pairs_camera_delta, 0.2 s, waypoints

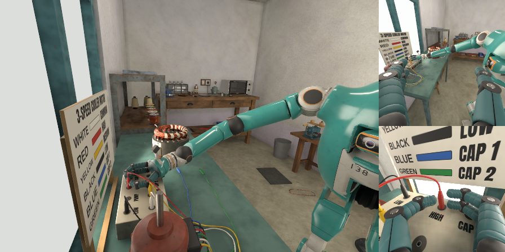R -196 177 533, -74 26 -61, -66 -20 72, 17, tips 0 -18 129, 12 16 131, -12 16 131. L 418 60 181, -50 -20 84, 87 -9 49, 126, tips 0 75 145, 12 -74 147, -12 -74 147. Camera 405, 3 -96 -29

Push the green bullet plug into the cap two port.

R: position x=+3 y=-1 z=+4 rotation rx=+0.5 ry=-0.5 rz=-0.2 grip=+1 thumb thumb_x=+0 thumb_y=-1 thumb_z=+0 index index_x=+0 index_y=+1 index_z=+0 middle middle_x=+0 middle_y=+0 middle_z=+0 | L: position x=+0 y=+0 z=+0
